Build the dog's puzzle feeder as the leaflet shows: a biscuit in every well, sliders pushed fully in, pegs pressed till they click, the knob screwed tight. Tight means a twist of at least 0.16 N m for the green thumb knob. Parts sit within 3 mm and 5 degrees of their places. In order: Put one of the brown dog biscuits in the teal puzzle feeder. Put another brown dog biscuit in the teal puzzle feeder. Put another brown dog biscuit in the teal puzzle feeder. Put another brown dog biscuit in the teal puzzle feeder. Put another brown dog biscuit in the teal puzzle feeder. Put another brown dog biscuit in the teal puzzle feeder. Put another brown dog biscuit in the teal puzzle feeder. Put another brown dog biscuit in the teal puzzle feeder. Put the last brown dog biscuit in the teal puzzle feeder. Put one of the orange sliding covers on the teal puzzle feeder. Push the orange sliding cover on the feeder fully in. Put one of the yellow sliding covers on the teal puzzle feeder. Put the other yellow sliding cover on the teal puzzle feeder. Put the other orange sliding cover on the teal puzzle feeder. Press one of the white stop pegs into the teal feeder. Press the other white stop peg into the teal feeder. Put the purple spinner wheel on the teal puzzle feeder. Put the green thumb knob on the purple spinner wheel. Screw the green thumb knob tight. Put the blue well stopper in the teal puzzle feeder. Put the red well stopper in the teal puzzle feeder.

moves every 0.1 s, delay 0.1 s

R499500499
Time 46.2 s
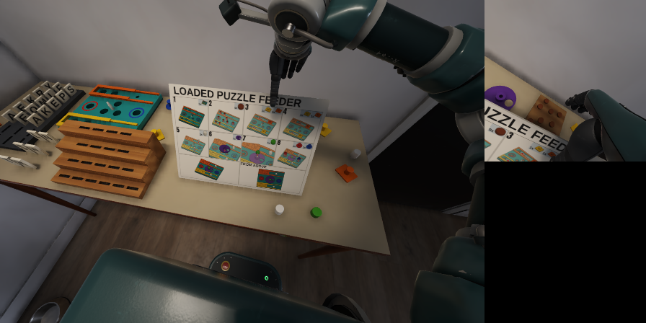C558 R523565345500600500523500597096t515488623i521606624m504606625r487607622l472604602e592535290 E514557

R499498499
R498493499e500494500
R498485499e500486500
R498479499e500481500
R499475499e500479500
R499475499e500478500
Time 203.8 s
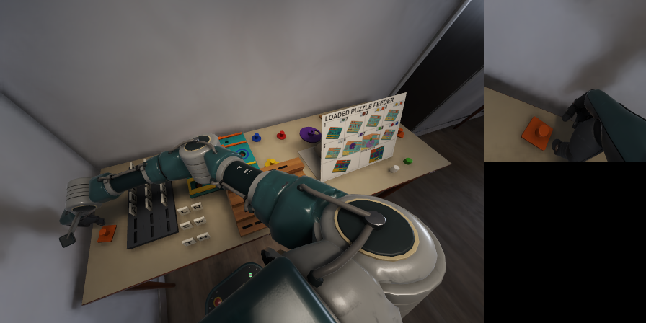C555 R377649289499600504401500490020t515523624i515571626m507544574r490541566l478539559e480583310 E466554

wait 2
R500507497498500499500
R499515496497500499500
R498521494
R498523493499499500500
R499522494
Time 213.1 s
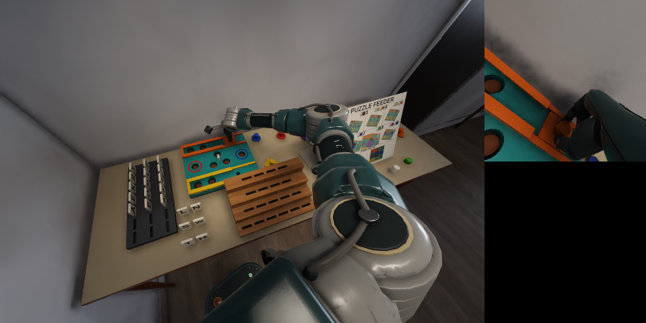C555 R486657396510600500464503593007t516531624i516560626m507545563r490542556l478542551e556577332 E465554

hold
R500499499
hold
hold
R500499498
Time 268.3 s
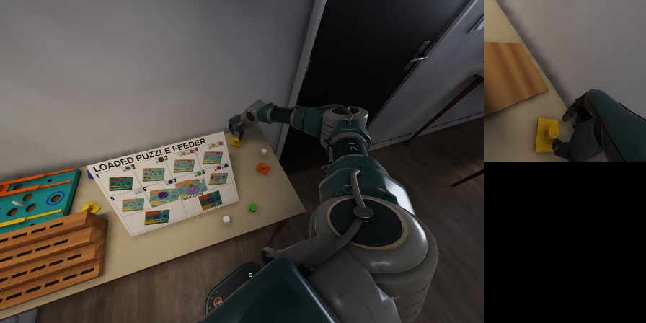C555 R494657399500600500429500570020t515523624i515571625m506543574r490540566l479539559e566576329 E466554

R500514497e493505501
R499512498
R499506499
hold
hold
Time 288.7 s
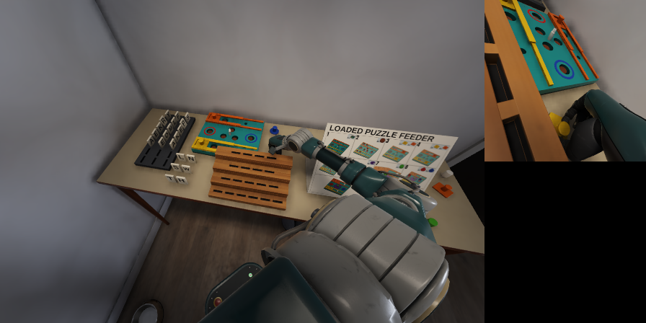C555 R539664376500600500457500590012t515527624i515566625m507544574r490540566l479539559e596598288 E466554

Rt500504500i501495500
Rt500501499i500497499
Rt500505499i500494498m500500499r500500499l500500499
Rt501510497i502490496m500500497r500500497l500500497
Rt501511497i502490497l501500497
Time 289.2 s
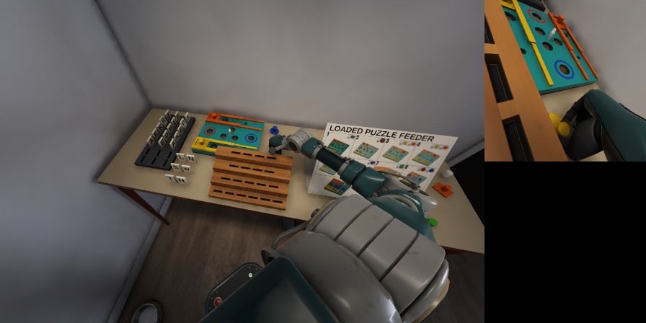C555 R539664376500600500457500590008t515529624i515561625m507544574r490540566l479539559e596598288 E466554

Rt501512497i502489497m500500497r500500497
Rm500500497r500500497l501501498
Rt501511497m500500497l501501498
Rm500500497r500500497l500500498
Rm500500497l500500498
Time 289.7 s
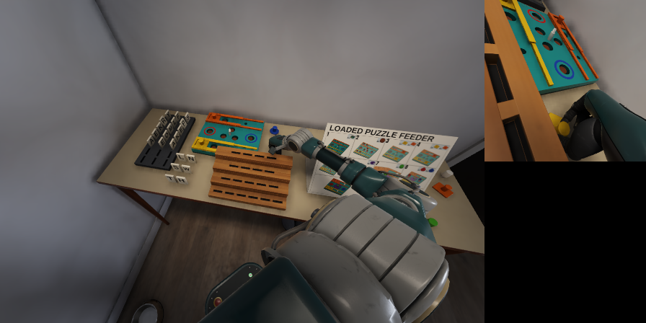C555 R539664376500600500457500590007t515531624i516561626m507544569r490540561l479540555e596598288 E466554

Rm500500497r500501497l500500498
hold
Rm500500497r500501498l500501498
R500500499
hold
Rm500501499r499501499l500501499
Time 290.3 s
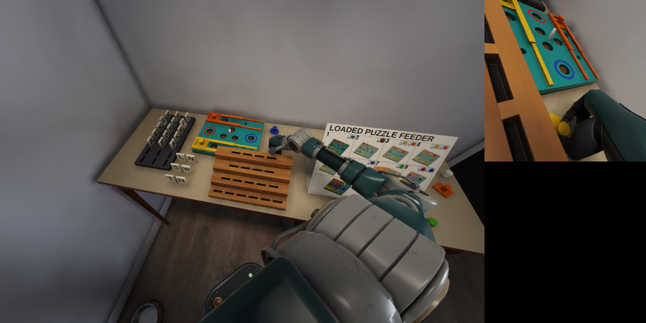C555 R539664376500600500457500590007t515531624i516561626m507544564r490541557l479541551e596598288 E466554

hold
hold
R498492500t502511497r500502499
R495483502500499499500
R488473509501494499500
R481467514500488500500
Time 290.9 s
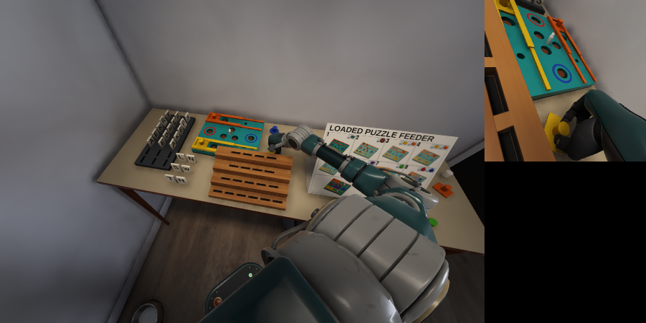C555 R537660377500600500455500590007t516531624i516561626m507545563r490543556l478542550e597596289 E466554

R474466517500485500500
R468470516500483500500
R460480511500482500500
R456488506500483500500
R456496500500484500500
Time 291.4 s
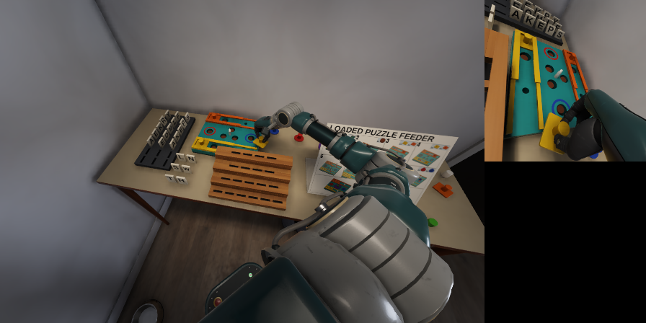C555 R520646385501600500431501572007t516531624i516561626m507545563r490543556l478542550e590592303 E465554

R461501497500485500500
R471504494500485501500
R479504493501483501500
R484506491501482500500
R486508490500484500500
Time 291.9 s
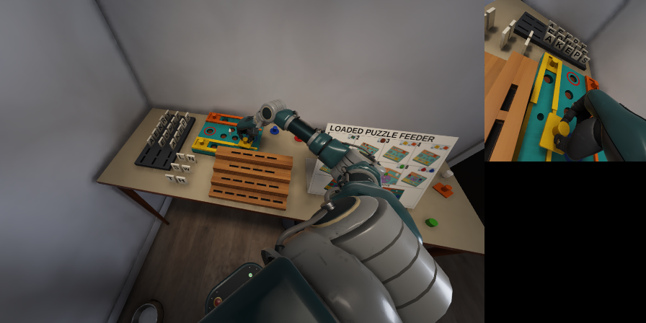C555 R504647383500600501412500548007t516531624i516561626m507545563r490543556l478542550e579597310 E466554

R489511491500489500500
R492512493500494500500
R496507496
R499502498
hold
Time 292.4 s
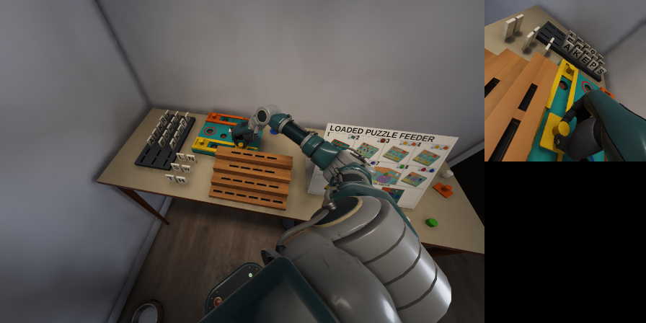C555 R500652380500600500406500534007t516531624i516561626m507545563r490543556l478542550e574600311 E466554

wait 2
R499501497500499500500
R499503496500498501500
R499504496
R499504497500499500500
R499504497
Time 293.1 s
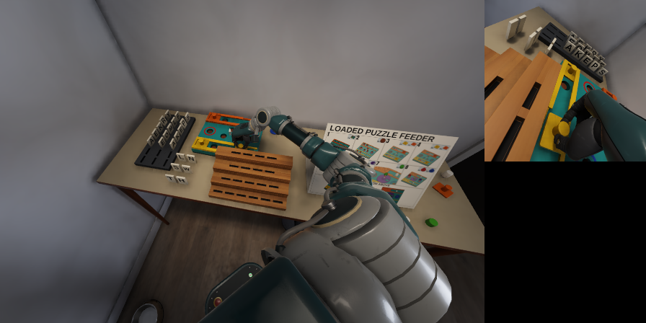C555 R499653379500600500405500533007t516531624i516561626m507545563r490543556l478542550e574600310 E466554

R499504498
R500505498
R500505498
R500499499
R499497497
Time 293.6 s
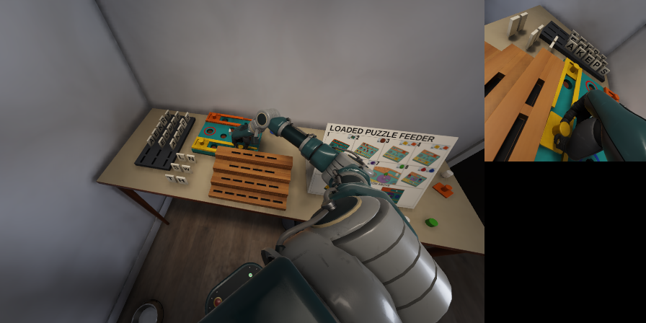C555 R499656379500600500405500532007t516531624i516561626m507545563r490543556l478542550e574601310 E466554

hold
R500500498
hold
hold
hold
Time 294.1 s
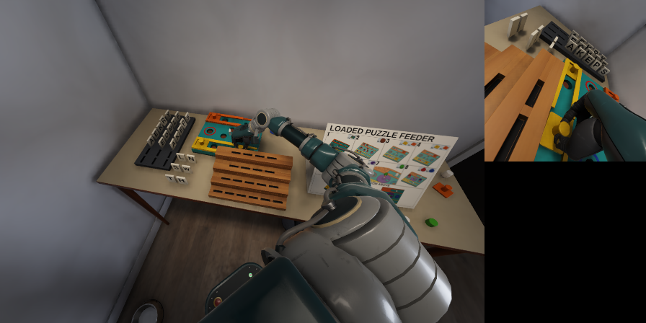C555 R499655379500600500405500532007t516531624i516561626m507545563r490543556l478542550e574601310 E466554

hold
R500501499
R500503499
R500503498
R500499499
R500499498
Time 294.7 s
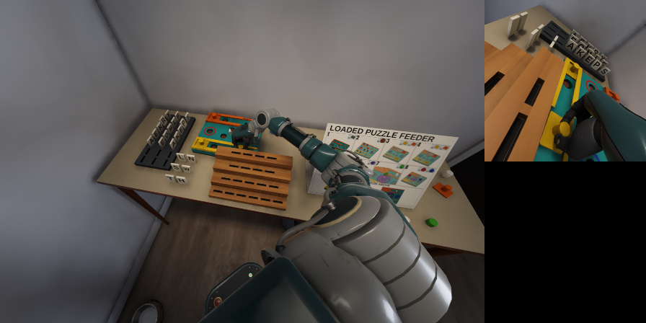C555 R499656379500600500405500532007t516531624i516561626m507545563r490543556l478542550e573601310 E466554

hold
hold
hold
hold
hold
R499498498502500499500
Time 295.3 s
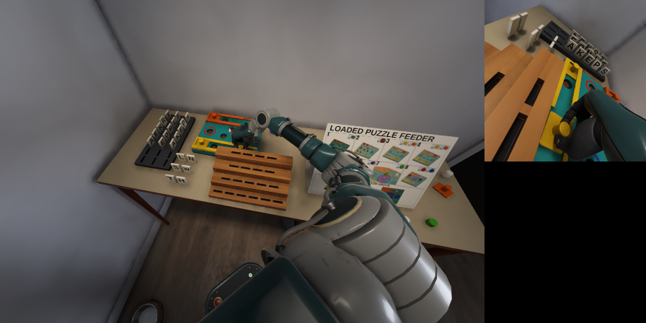C555 R499656379500600500405500532007t516531624i516561626m507545563r490543556l478542550e574601310 E466554

R499496497504500499500
R500495497504500499500
R500494498504500499500
R499495498505499499500
R500496497505499499500
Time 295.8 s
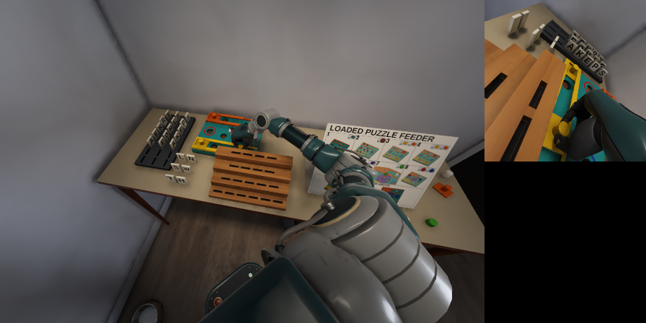C555 R499654379502600506405499532007t516531624i516561626m507545563r490543556l478542550e575600309 E465554

R500497497504500499500
R500499498504500499500
hold
R499499499501500500500
hold
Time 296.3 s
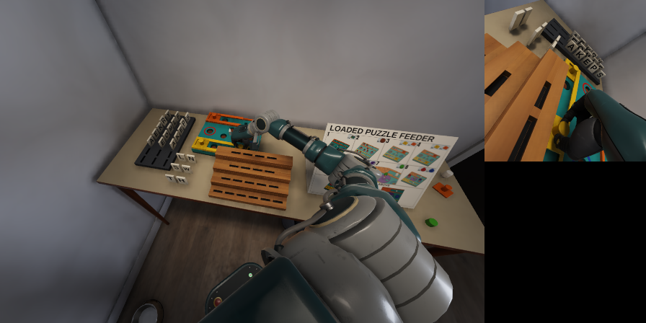C555 R499653378503599512405499531007t516531624i516561626m507545563r490543556l478542550e578600308 E466554

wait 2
R500501498500501500500
R500503499
R500504499
R500504499
R500504498
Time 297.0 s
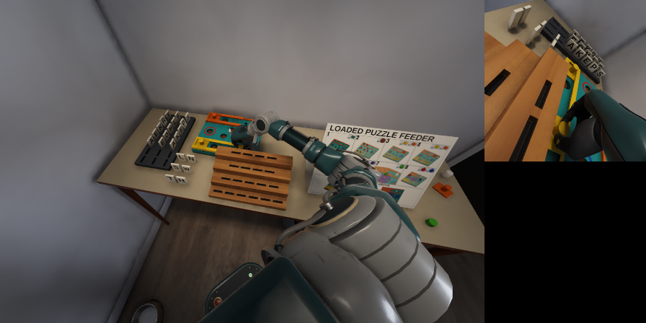C555 R499654379503599512405499532007t516531624i516561626m507545563r490543556l478542550e577601308 E466554

R500504498
R500504498
R500503499
R500502499
R500499499
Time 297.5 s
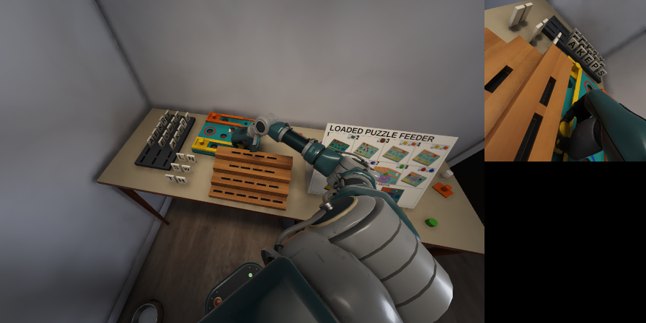C555 R499657379503599513405498532007t516531624i516561626m507545563r490543556l478542550e577601307 E466554

hold
hold
hold
hold
hold
R499499498
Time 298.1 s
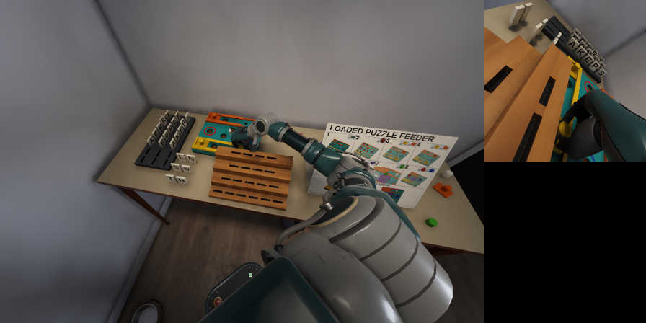C555 R499656379503599512405499532007t516531624i516561626m507545563r490543556l478542550e577601307 E466554

R497499499
R495500499
R494500500
R494499500
R494499499
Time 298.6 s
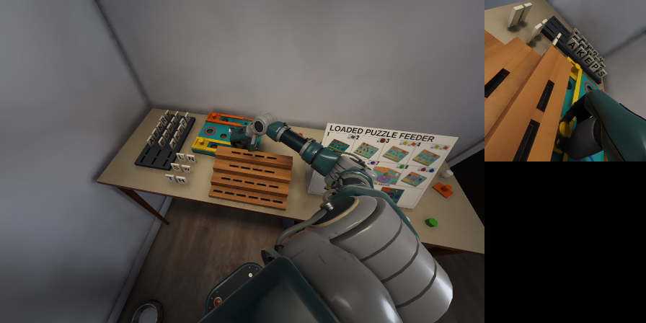C555 R497656379503599512405499532007t516531624i516561626m507545563r490543556l478542550e575602308 E466554

R494499499
R495500499
R495500500
R494499500
R494499499
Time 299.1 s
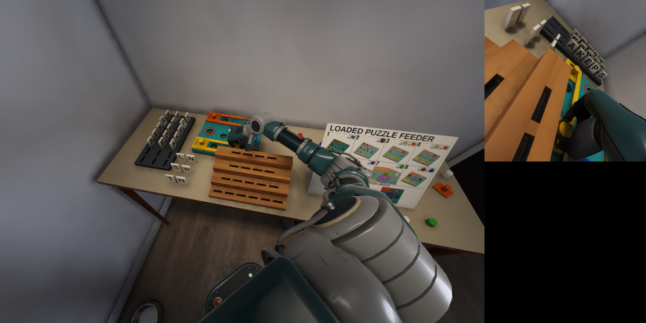C555 R495656380503599512405499532007t516531624i516561626m507545563r490543556l478542550e573603309 E466554

R495499499
R496500499
hold
hold
hold
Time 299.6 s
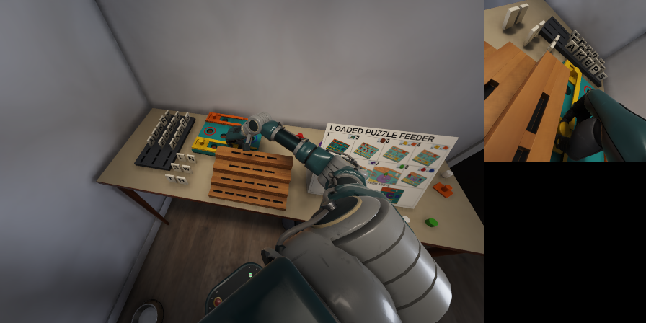C555 R493656380503599512405499532007t516531624i516561626m507545563r490543556l478542550e571603309 E466554

R493499500
R485499502
R476499503
R471500504
R470500505
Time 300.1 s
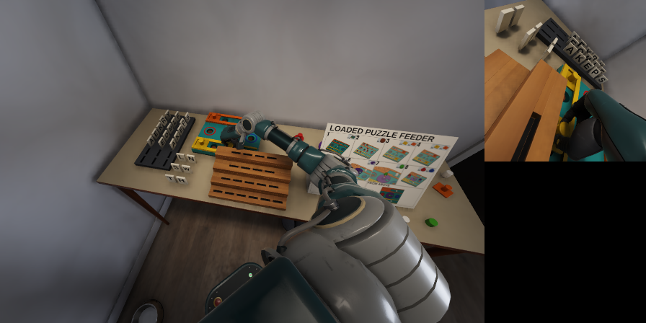C555 R486656382503599512405499532007t516531624i516561626m507545563r490543556l478542550e566605311 E466554

R469499505
R469499505
R470500504
R476500503
R482499501
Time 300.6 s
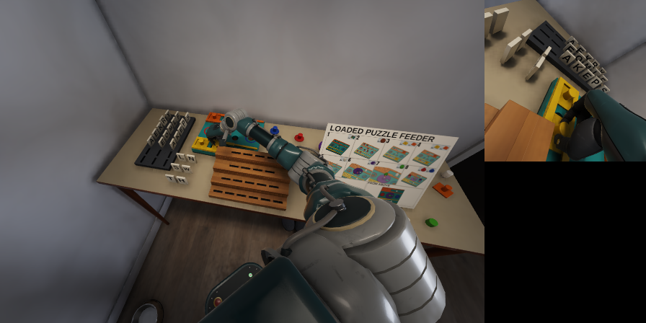C555 R470656385503599512405499532007t516531624i516561626m507545563r490543556l478542550e552606315 E465554

R490500500
hold
hold
hold
R498500498
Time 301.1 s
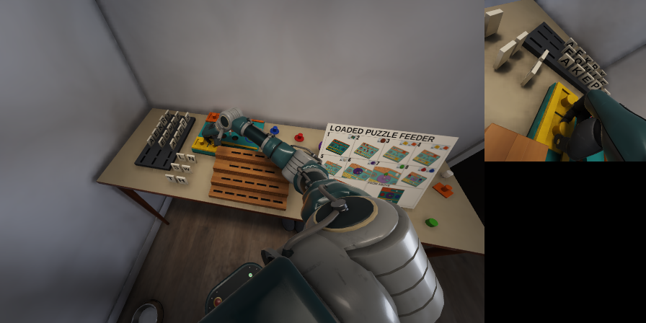C555 R467656386503599513405499532007t516531624i516561626m507545563r490543556l478542550e547606317 E466554

R496500498500500499500
R496499499
R497500499t501508498i501491497
R498500498t500503499i500497499
Rt500499500i500501500
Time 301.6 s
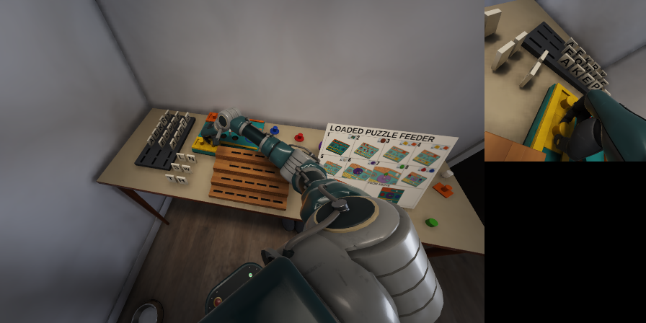C555 R466656386504599513405499532008t516530624i516560625m507545563r490543556l478542550e546606317 E466554

Ri500502500
Rt501499500i500503500
Rt501499500i500503500
Rt501495500i500507500m500500502r500499501l500499501
Rt500494500i500506500m500501504r500499502l501497503
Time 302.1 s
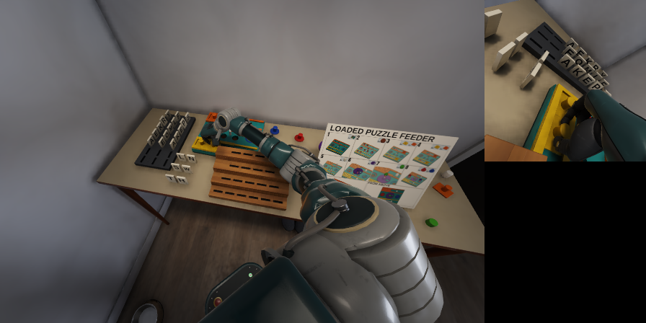C555 R465656386504599513405499532013t515527624i516564625m507545563r490543556l478542550e546606317 E466554

Rt500496500m500500506r500498506l500499504
Rt499500500m499500506r500499504l500499503
R500498499m499499505r500497504l501500506
R500492499r500499505
R500483500t500499500i499502500m500500502
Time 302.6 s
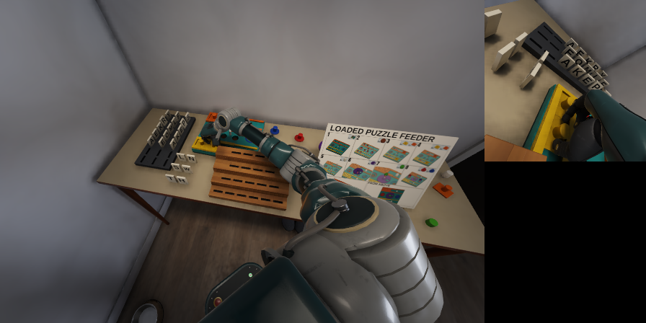C555 R465656386504599512405499532019t515524624i516570625m506545571r490540562l479539557e546606317 E465554

R499472502500502500500m500500502r500501503
R497462504500504500500
R495454506500506500500m500499501
R494451507499508500500m500499501
R494450507499509500500
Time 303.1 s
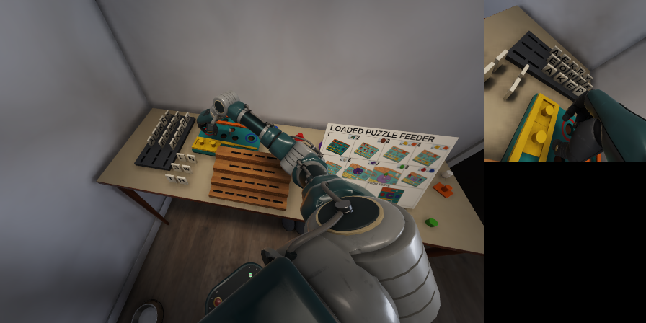C555 R464640388504599512407499537021t515522624i515572625m506544573r490540566l479539559e546602321 E466554

R495450506498510501500m500500501
R496450507498512501500
R496451507498515501500
R496454506498515501500
R497459505499513501500
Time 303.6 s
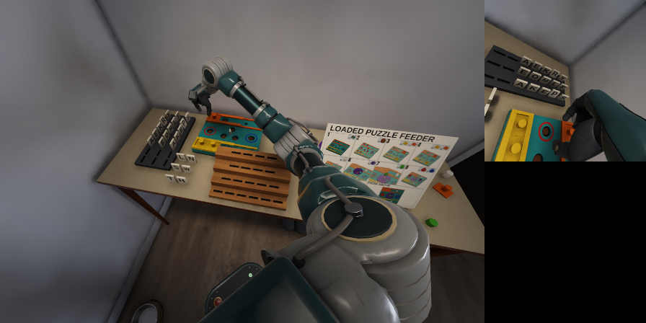C555 R462611393505600507419500559020t515522624i515572625m506544574r490540566l479539559e540593327 E465554

R498469503499509501500
R499480501499505501500
R499490500499502501500
hold
hold
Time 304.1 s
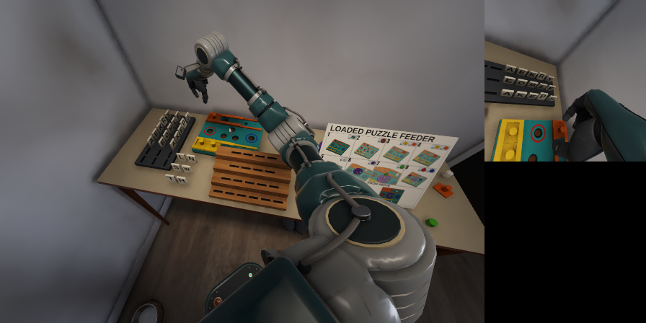C555 R461599395504600505427500568020t515522624i515572625m506544574r490540566l479539559e536587331 E466554

hold
B500499499
B498495495
B496490490
B493484485
B491479480
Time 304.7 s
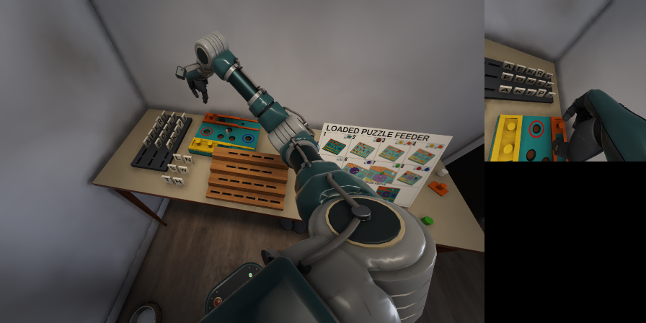C555 R462599395504600505427500568020t515522624i515572625m506544574r490540566l479539559e535587331 E466554

B488474475
B486470470
B484466466
B483462462
B481459459
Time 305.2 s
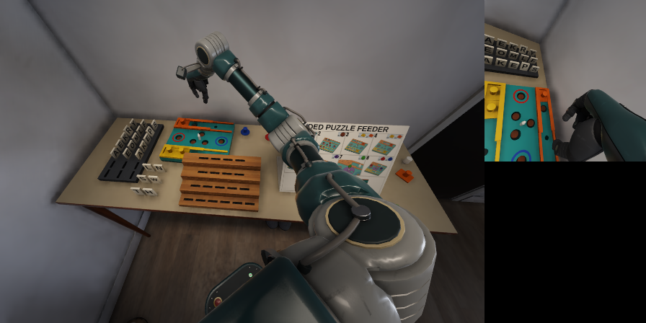C555 R462599395504600505427500568020t515522624i515572625m506544574r490540566l479539559e533587330 E466554

B479456456
B478453454
B477451451
B476450450
B476449449
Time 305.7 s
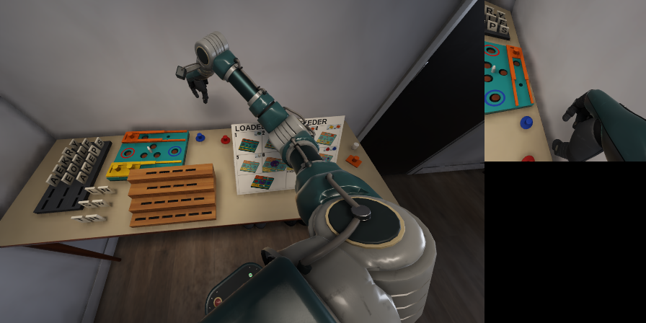C555 R461599395504600505427500568020t515522624i515572625m506544574r490540566l479539559e531587330 E466554

B476448448
B475448448
B475449449
B476450450
B477451451
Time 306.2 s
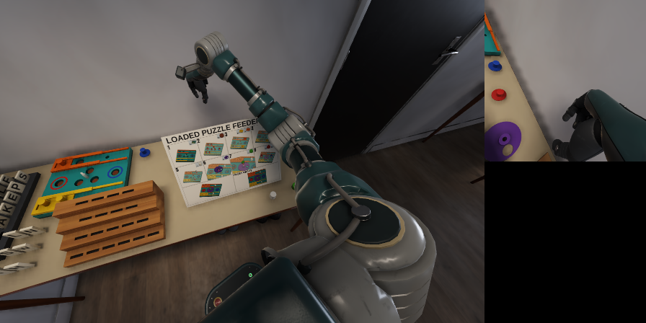C555 R461599395504600505427500568020t515522624i515572625m506544574r490540566l479539559e530587330 E465554

B478453454
B480456457
B481460459
B483463462
B485467467
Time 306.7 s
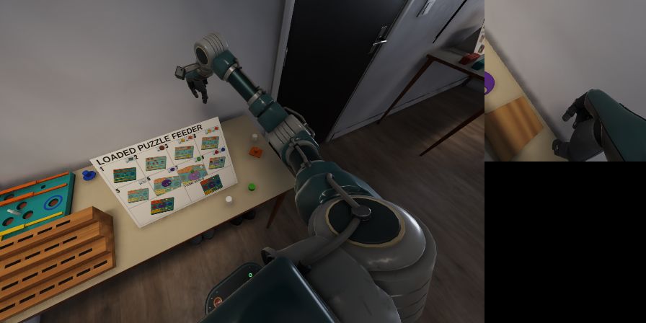C555 R461599395504600505427500568020t515522624i515572625m506544574r490540566l479539559e535587330 E465554

B487471472
B489475476
B491480480
B494485485
B496490491
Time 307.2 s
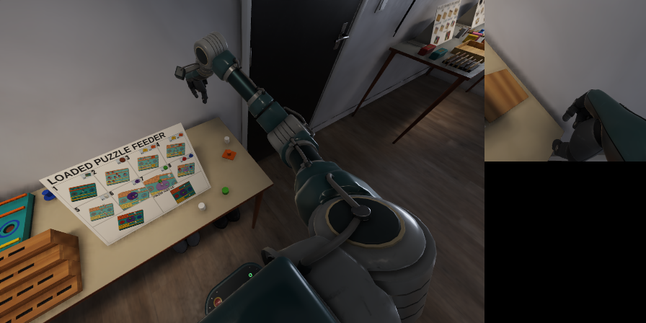C555 R461599395504600505427500568020t515522624i515572625m506544574r490540566l479539559e535587330 E465554

B498496496
hold
hold
hold
hold
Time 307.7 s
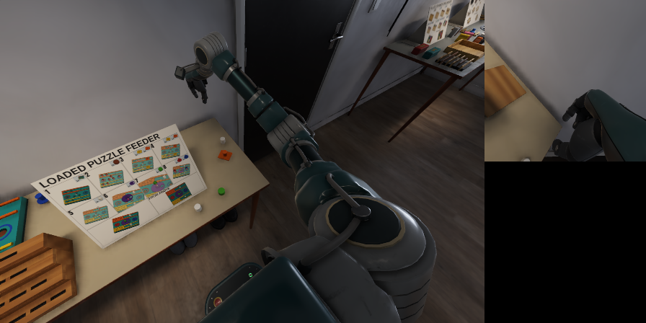C555 R461599395504600505427500568020t515522624i515572625m506544574r490540566l479539559e535587331 E465554

R504506497500503500500
R506515494500506500500
R509525492500511500500
R513532491500515500500
R515537489500517501500
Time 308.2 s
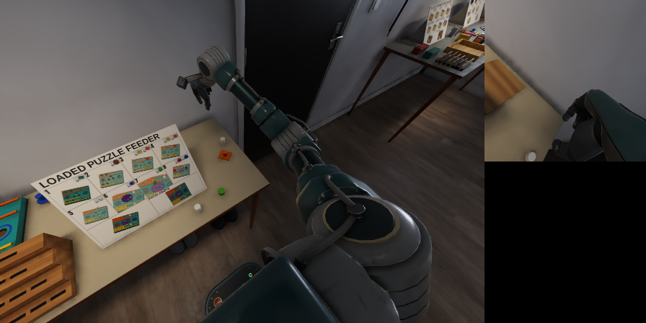C555 R464608393504600504436500577020t515522624i515572625m506544574r490540566l479539559e538591328 E466554

R516539487499517502500
R519542485499516502500
R521544484499516502500
R522545482499516502500
R522543480499516502500
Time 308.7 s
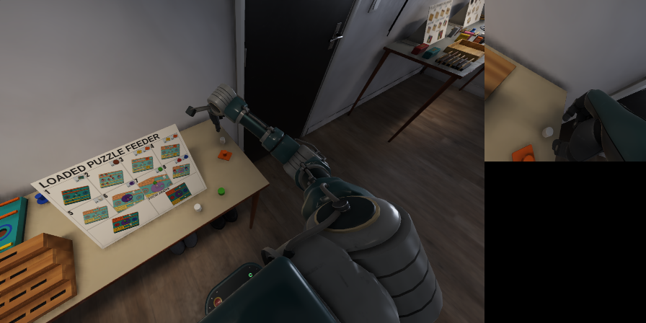C555 R473628387502600501460499592020t515522624i515572625m506544574r490540566l479539559e548604319 E466554

R522537481499516501500
R520529484500515500500
R514522488500513500500
R509516492500509500500
R504509496500505499500
